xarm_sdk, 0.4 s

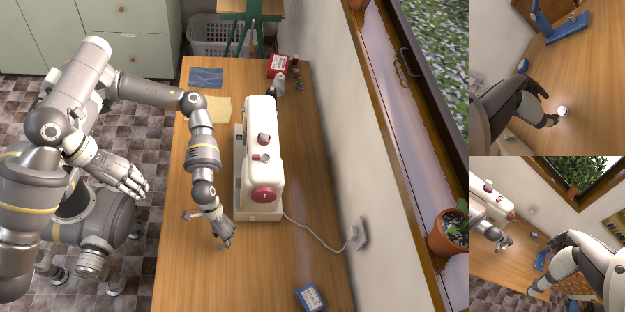R 490 -253 524, 0 0 -100, 100 0 0, 81, tips 13 -10 103, 18 89 104, 3 90 105, -11 90 102, -24 88 86. L 690 -144 58, 0 0 -100, -82 57 0, 22, tips 13 -15 104, 12 -64 105, 5 -37 63, -8 -34 55, -18 -33 50. Camera 767 -627 1206, -7 59 -81, 98 17 4
right.set_servo_cartesian([489.8, -253.0, 523.9, -180.0, 0.0, 90.0])
right.set_gripper_position(850)
right.move_thumb(12.5, -10.3, 103.3)
right.move_index(17.8, 89.0, 104.3)
right.move_middle(3.3, 89.6, 105.3)
right.move_ring(-10.6, 89.9, 102.2)
right.move_little(-23.7, 87.8, 85.8)
left.set_servo_cartesian([690.1, -143.5, 57.8, 179.9, 0.0, -124.9])
left.set_gripper_position(235)
left.move_thumb(12.5, -15.5, 104.3)
left.move_index(12.3, -63.9, 104.8)
left.move_middle(5.4, -36.8, 62.8)
left.move_ring(-8.4, -33.9, 55.1)
left.move_little(-18.2, -32.9, 50.4)

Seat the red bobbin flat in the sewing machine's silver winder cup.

right.set_servo_cartesian([489.7, -253.0, 523.9, -180.0, 0.0, 90.0])
left.set_servo_cartesian([689.9, -144.7, 40.5, 180.0, 0.0, -124.9])
left.move_thumb(12.7, -15.4, 104.1)
left.move_index(12.2, -63.9, 104.8)
left.move_middle(5.4, -36.8, 62.9)
left.move_ring(-8.4, -34.0, 54.9)
left.move_little(-18.1, -32.9, 50.5)
